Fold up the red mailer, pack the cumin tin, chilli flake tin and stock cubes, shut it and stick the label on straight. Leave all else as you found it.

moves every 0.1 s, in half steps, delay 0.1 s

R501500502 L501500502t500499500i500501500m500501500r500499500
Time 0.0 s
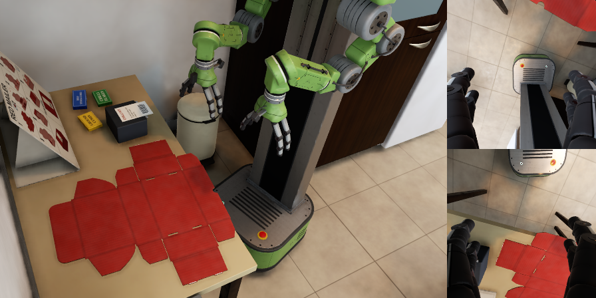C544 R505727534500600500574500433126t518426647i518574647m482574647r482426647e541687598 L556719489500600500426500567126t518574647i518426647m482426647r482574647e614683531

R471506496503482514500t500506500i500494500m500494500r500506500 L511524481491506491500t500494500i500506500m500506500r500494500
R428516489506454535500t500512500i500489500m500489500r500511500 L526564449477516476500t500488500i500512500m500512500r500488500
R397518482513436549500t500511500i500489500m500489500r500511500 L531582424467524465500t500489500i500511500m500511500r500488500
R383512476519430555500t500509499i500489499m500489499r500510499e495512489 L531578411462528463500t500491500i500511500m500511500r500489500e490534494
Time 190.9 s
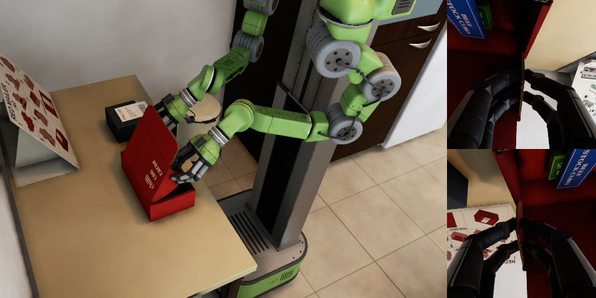C544 R465728494425555462542495409000t518490646i518503646m482507645r482493646e543700587 L492728449431554452560505420000t518508646i518494646m482493646r482507646e611697485

R520548513474500542500 L520548513473500540500
R517538507478498533500 L513538512480502532500
L506518508491502518500
R503506501
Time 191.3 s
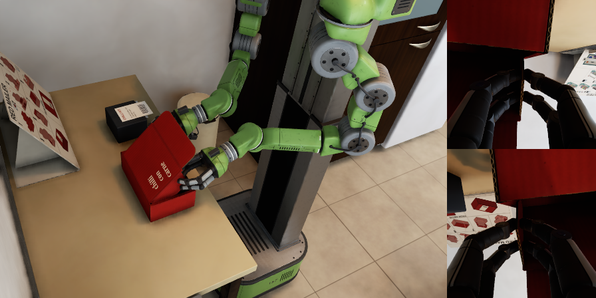C544 R469736496414525455544492411000t518490646i518503646m482506645r482492646e542705597 L496736452420525446557508418000t519507646i518494646m482493646r482507646e621702481

hold
hold
Lt500494497i500508496m500507497r500492496
Lt499500500i500501500m500501500r500499500
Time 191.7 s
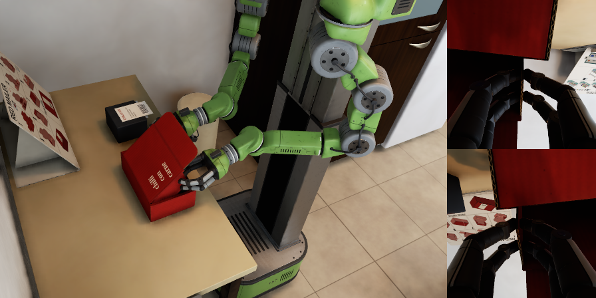C544 R470736496414523455545492411000t518490646i518503646m482506645r482492646e542705597 L496736452419523446557508418000t519507646i518494646m482493646r482507646e621703480

Lt500501500i500499500m500499500r500501500
Lt500501500i500498500m500498500r500501500
L500500500t500501499i500498499m500498499r500502499
Lt500502500i500497500m500497500
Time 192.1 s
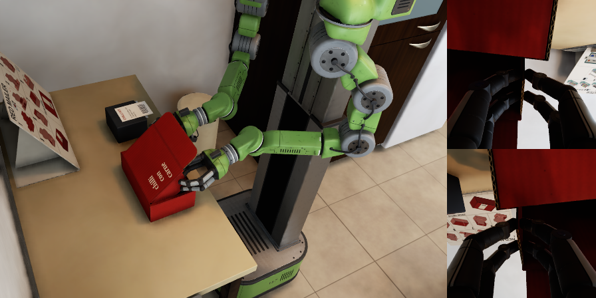C544 R470736496414523455545492411000t518490646i518503646m482506645r482492646e542705597 L496736452419523446557508418002t518510647i518492647m482491646r482510647e621703480

Lt500506499i500492500m500494500r500507499
Lt500506499m500494500r500505500
Lt500505499
hold
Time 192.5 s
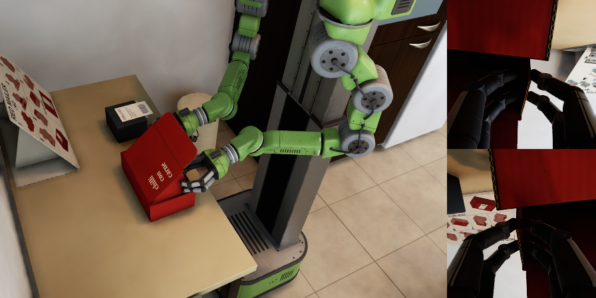C544 R470736496414523455545492411000t518490646i518503646m482506645r482492646e542705597 L496736452419522446557508418016t518517646i518485646m482486646r482515646e621703480

Rt500511495i500487494m500487494 Lt500499501
hold
L509498504497502499500
L527492513496504497500t500499500
L539490521494506496500
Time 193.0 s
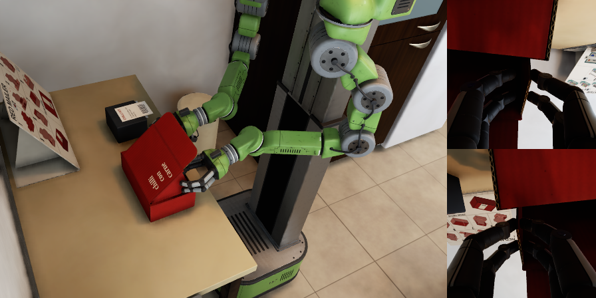C544 R470736496414523455545492411000t518490646i518504646m482506646r482492646e542705597 L496736452419522446557507418017t518517647i518484646m482485646r482515646e621703480

Re500498500 L543490523494506496500e538486463
L555480511
L571466489502500499500
L572450480515488499500
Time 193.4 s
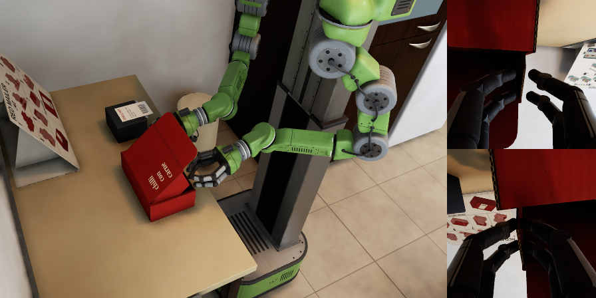C544 R470736496414523455545492411000t518490646i518504646m482506646r482492646e542705597 L506733456417523448554503416016t518516647i518484646m482484646r482515646e630698473

L557438485537472497500
L534438496554462496500
L515444504559458493500
L504446509561456492500
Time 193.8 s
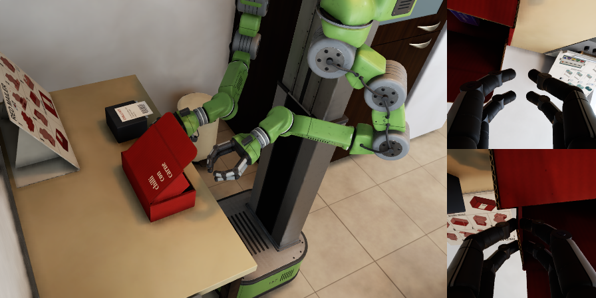C544 R470736496414523455545492411000t518490646i518504646m482506646r482492646e542705597 L519722453427537443567521428016t518516647i518484646m482484646r482515646e637690466

L499448512561456492500
L497446513561456492500
L498446510563456491500
L486454516563458491500
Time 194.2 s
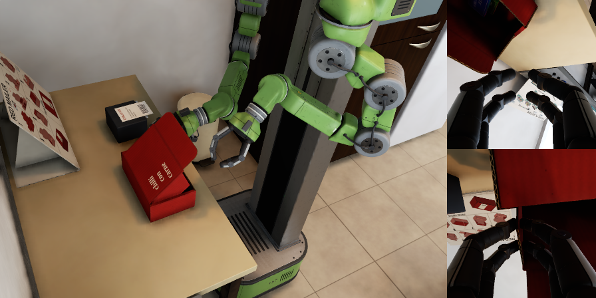C544 R470736496414523455545492411000t518490646i518504646m482507646r482492646e542705597 L521712455448566446585541467016t518516647i518484646m482484646r482515646e625695475

Re500498500 L461466530561458492500e346524536
L444474541559458493500
Re500502500 L436474543557458494500e387448507
R500500500e500504500 L440480550556460492500e416432502
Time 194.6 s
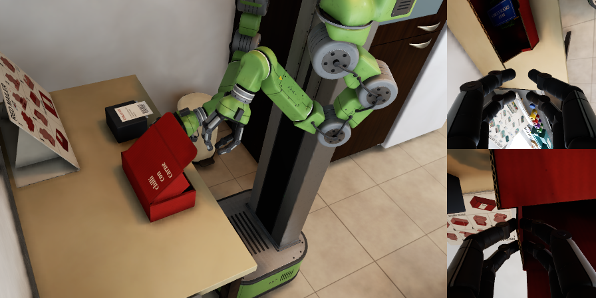C544 R470736496414523455544492411000t518490646i518504646m482507646r482493646e542705597 L515705462465588467590541513016t518516647i518484646m482484646r482515646e598696483

L437486558551464495500
L437508563538474496500e436482496
Re500500500 L444536562521488501500e445524498
Re500492500 L458548546507496501500e467540501
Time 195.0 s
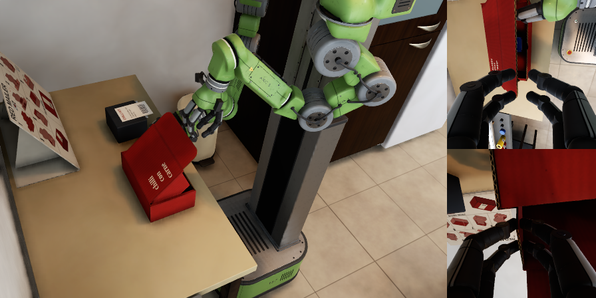C544 R470736496414523455545492411000t518490646i518504646m482507646r482493646e542706598 L502704474475597492584525548016t518516647i518484646m482484646r482515646e582685483

L478540522
L495526507
L501510502m500500501
hold
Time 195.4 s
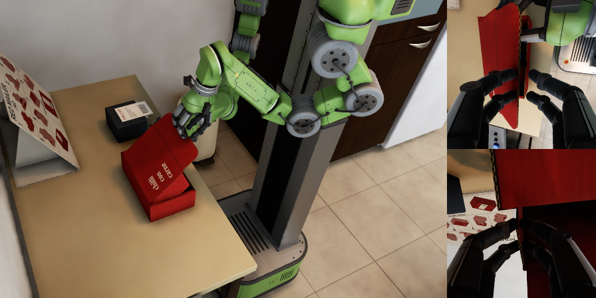C544 R470737496414523455545492411000t518490646i518504646m482507646r482493646e542705597 L496712480476597494583524550016t518516647i518484646m482484646r482515646e578691483

L500502500
hold
Rt500506498i500493497m500493497r500507497
Rt499500500i500499500m500499500r500501500
Rt500499500i500501500m500501500r500499500
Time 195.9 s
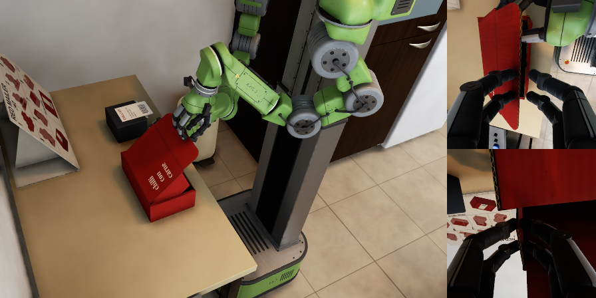C544 R470737496414523455545492411000t518490646i518504646m482507646r482493646e542705597 L496712480475597495583524550016t518516647i518484646m482484647r482515646e578691483

Rt500499500i500502500m500501500r500498500
Rt500499499i500503499m500502499r500498499
Rt500498500i500503500m500503500r500498500
Rt500491499i500513500m500511500r500491500 Lm500501499
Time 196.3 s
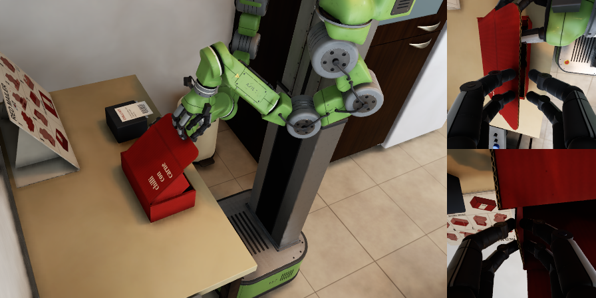C544 R470736496414523455545492411003t518487646i518506646m482509646r482490646e542705597 L496712481475597495583524550016t518516647i518484646m482483647r482515646e578691483

Rt500485500i500519501m500516501r500485501
Rt500482500i500522500m500519500r500481500
Rt500483500i500521500m500519500r500480500
Rt500489500i500515500m500514500r500485500 Lm500502500
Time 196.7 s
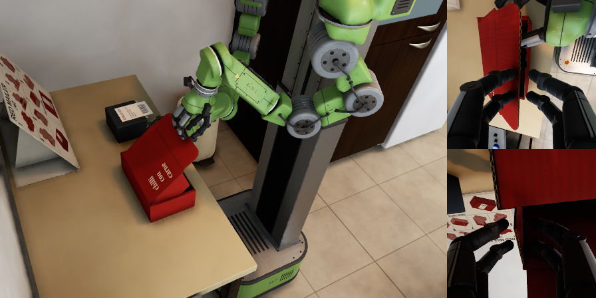C544 R470736496414523455545492411035t518472646i518523646m482523646r482477647e542705597 L496713480475597495583524550016t518516647i518484646m482483646r482515646e578691483

Rt500495500m500509500
hold
hold
hold
